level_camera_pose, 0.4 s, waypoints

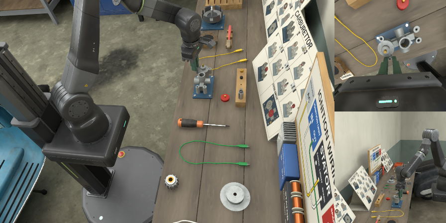R -27 815 859, 0 100 0, -47 0 -88, 12. Base. Camera 1732, -14 78 61, 98 18 0
R493704465500600500453500412012 B500500500

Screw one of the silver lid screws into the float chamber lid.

R494704464500600500544500410012
